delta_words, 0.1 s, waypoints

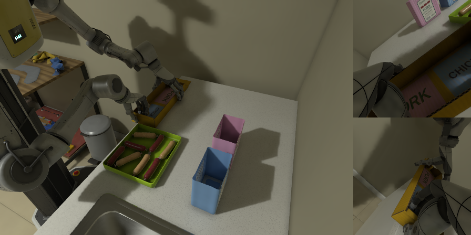R -170 578 694, 15 98 -10, 43 3 90, 20, tips 16 34 133, 25 70 135, 7 70 134, -11 66 131. L -60 594 880, -1 100 1, -91 -1 42, 104, tips 7 23 127, 25 -129 124, 6 -125 126, -11 -125 125. Base. Camera 607, -1 64 77, 100 1 0

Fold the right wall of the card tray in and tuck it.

R down 1 near 3 tipaway 2 close 20t503529488i498483494m500491497r500496499 L left 1 down 8 away 1 tipleft 1t499495502i500504502m500500500r500500500 B500500500
